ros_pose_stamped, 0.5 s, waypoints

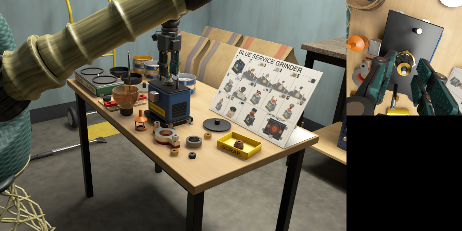R 742 -94 208, 0 0 -100, 99 -15 0, 36. Base. Camera -153 -1059 611, 63 66 -41, 73 -68 2
pose: {position: {x: 0.7416, y: -0.0938, z: 0.2079}, orientation: {x: 0.759, y: 0.652, z: -0.002, w: 0.000}}
gripper: {position: 0.0358}
base: {forward: 0.0000, left: 0.0000, turn_left: 0.000}

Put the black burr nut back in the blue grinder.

pose: {position: {x: 0.7137, y: -0.1461, z: 0.2643}, orientation: {x: 0.688, y: 0.726, z: -0.001, w: 0.001}}
base: {forward: 0.0000, left: 0.0001, turn_left: 0.000}
